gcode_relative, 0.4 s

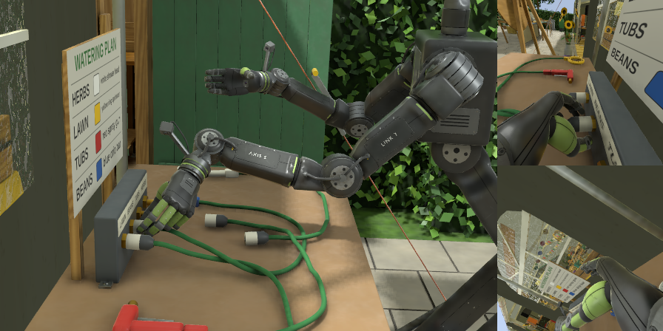R 581 -65 309, -1 99 16, 100 1 -3, 96, tips 15 -12 123, 21 106 124, 4 106 125, -13 107 122, -28 104 102. L 659 460 76, 64 21 -74, 31 -95 1, 43, tips 16 -18 124, 23 -75 125, 7 -75 125, -10 -40 66, -22 -40 57. Camera 264 1733 600, 14 -95 -28, -99 -15 3

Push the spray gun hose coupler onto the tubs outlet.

T1 G91 G1 X-0.1 Y1.0 Z0.1
T2 G91 G1 X-26.9 Y-14.2 Z27.8 A0.3 B-0.2 C-0.6 S48.4
T2 M100 (thumb) -0.8 3.3 -0.7
T2 M100 (index) 0.1 -3.6 -0.7
T2 M100 (middle) -0.1 -3.4 0.0
T2 M100 (ring) 0.0 0.3 -1.8
